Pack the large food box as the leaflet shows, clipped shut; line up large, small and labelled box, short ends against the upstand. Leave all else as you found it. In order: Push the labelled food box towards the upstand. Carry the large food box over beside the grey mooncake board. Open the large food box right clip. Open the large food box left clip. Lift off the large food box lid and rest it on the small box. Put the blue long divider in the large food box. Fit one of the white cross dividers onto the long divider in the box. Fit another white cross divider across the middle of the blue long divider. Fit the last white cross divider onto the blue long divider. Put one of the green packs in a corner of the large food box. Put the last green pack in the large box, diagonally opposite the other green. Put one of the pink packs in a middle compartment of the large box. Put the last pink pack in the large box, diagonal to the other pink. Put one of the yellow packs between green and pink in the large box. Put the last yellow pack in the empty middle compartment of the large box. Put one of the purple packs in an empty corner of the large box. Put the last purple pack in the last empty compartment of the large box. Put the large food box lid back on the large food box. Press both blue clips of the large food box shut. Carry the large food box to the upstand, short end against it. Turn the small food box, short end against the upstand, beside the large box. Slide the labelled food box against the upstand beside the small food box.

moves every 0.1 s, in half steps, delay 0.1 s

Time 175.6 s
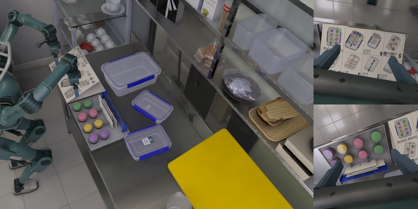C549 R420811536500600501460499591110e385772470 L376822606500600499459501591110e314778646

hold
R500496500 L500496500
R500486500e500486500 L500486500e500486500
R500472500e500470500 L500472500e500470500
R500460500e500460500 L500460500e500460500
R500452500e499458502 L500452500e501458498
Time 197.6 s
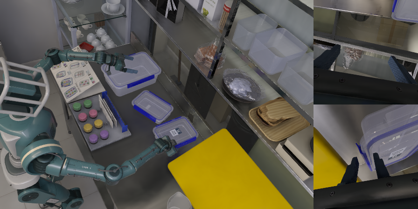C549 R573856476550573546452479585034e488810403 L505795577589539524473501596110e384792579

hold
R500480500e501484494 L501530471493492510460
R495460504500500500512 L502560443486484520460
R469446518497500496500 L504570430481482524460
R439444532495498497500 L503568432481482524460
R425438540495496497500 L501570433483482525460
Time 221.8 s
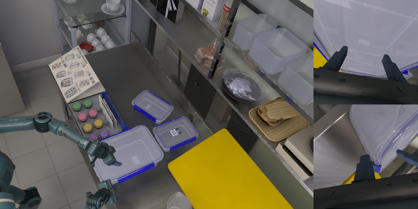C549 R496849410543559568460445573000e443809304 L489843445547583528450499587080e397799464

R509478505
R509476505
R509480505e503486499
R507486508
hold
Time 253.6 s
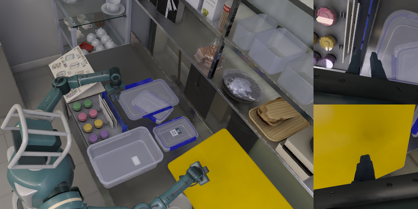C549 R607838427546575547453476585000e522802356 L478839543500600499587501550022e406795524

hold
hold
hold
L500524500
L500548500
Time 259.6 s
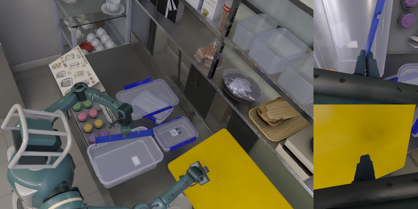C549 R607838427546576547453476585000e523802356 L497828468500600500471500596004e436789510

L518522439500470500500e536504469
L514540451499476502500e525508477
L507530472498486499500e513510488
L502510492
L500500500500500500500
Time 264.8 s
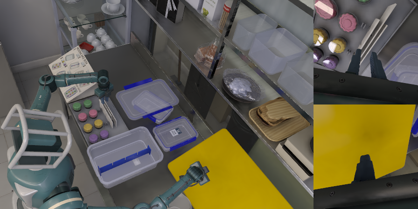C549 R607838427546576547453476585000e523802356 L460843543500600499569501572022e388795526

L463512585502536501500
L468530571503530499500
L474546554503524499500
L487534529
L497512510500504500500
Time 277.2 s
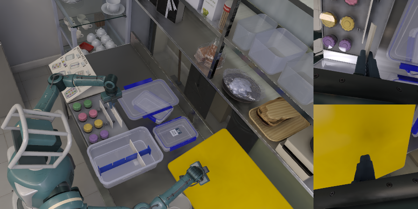C549 R607838427546576547453476585000e523802356 L475828516500600501586500551003e402790524

L536500404497500501500
L535500405
L536500404
L537500402
L537500402e565490470
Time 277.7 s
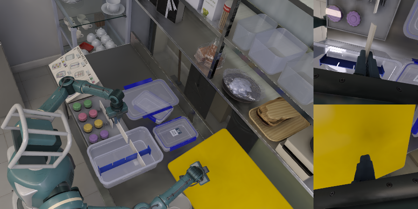C549 R607838427546576547453476585000e523802356 L485829490499600500586500550003e417790520

L536500404
L534506407
L531530417498502499500
L524556431
L514580460
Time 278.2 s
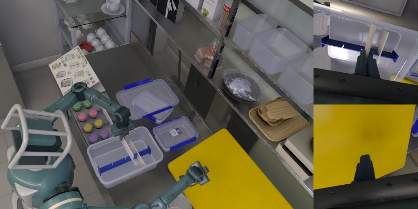C549 R607838427546576547453476585000e523802356 L494833466500600500587500550003e435790511

L505588485
L501558498
hold
L500500500
hold
L500500500
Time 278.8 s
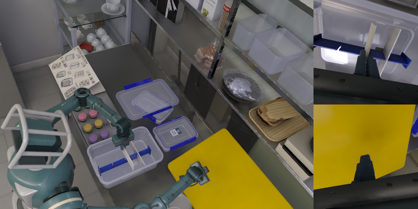C549 R607838427546576547453476585000e523802356 L496847462500600500587500550003e437798509

L500508500
L502516501
L502522501e496504503
L500526500
L499528502
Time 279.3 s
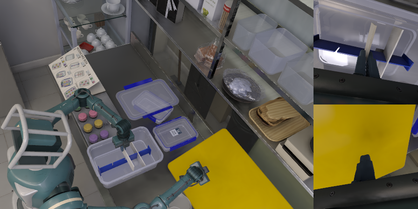C549 R607838427546576547453476585000e523802356 L496851462500600500587500550003e437799509

L500530500
L500532500
L500532500
L500532500
L500532500
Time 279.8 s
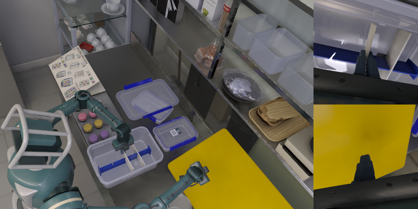C549 R607838427546576547453476585000e523802356 L496860462500600500587500550003e437803508

L500530500
L500528500
L500518500
hold
hold
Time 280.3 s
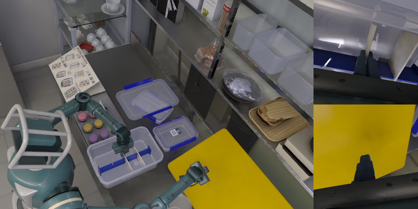C549 R607838427546576547453476585000e523802356 L496866462500600501587500550003e437806508

L500502500498500499515
hold
hold
hold
hold
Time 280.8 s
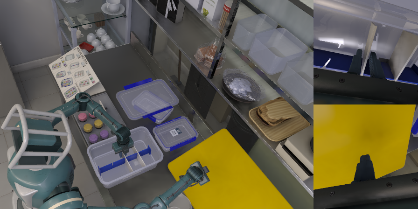C549 R607838427546576547453476585000e523802356 L496866462500600500587500550018e437807508

hold
L500454500
L500408500
L499390502e504438505
L495398509499500502504e499440506
L484416537e479458519
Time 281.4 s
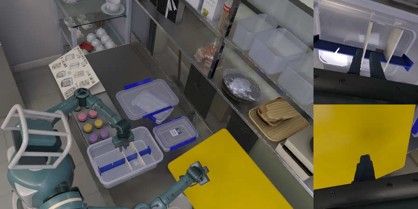C549 R607838427546576547453476585000e523802356 L496848463500600500587500550018e437799509

L471446566502500501500
L461480586
L456508594
L455518596
L455520596
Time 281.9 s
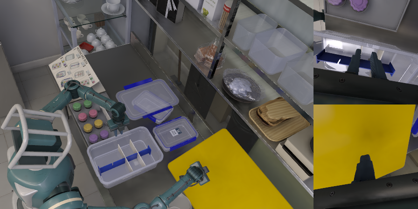C549 R607838427546576547453476585000e523802356 L486839482500600500587500550022e424794517

L454520598
L456520599e424504522
L457518597e427500516
L455520596502498501500e435498512
L455520596
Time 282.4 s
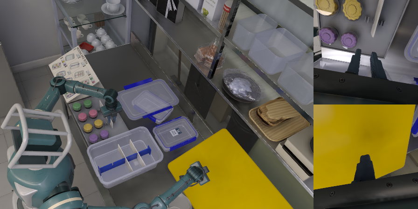C549 R607838427546576547453476585000e523801356 L474844509500600500587500550022e403796524

L455518596
L455516596
L454520598
L455520596
L459518589
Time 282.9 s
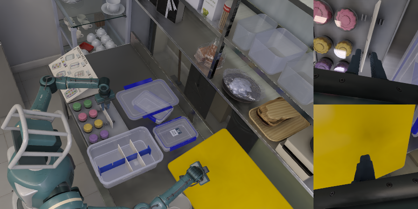C549 R607838427546575547453476585000e523802356 L462850535500600499587501550022e389797526

L476510555
L493504519
L500500500
L501498498
hold
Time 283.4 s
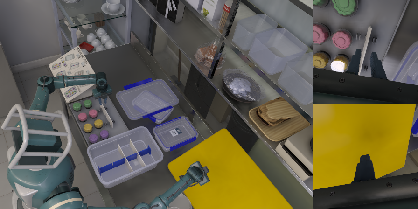C549 R608838427546576547453476585000e523802356 L457852545500600500587500550022e385797525

hold
L507528490
L512556481
L507566486e507514499
L503556495e503506499
L500532500e503506499
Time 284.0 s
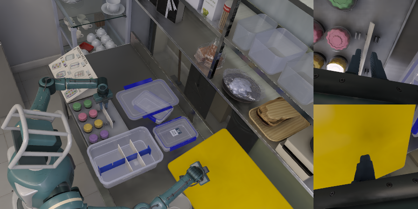C549 R608838427546576547453476585000e523802356 L459861542499600500587501550022e387800525

L500510500
hold
L500500500500500500478
hold
hold
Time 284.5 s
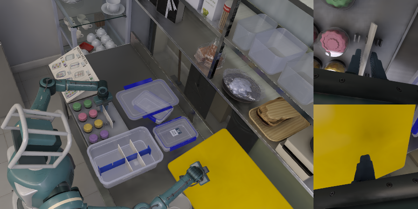C549 R607838427546576547453476585000e523802356 L459865542500600500586500550020e387801525

hold
hold
hold
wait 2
L500456500
L500412500
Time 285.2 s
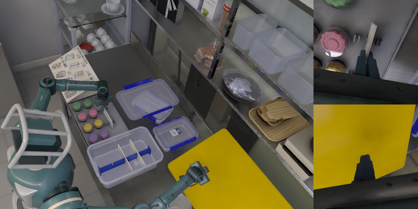C549 R607838427546576547453476585000e523801356 L459865542499600500586500550003e387801525

L500392500
L499396497
L502398487
Re500502500 L506404471e509470500
L512432441e513476500
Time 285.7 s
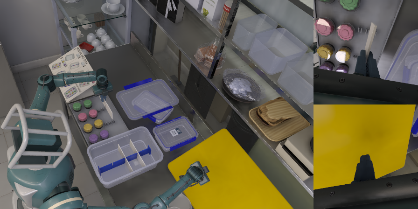C549 R607838427546576547453476585000e523801356 L459839541500600500586500550003e387794526

L519462415e513490500
L522486399e521492499
L523496397
L523500397498500499500
L524500396
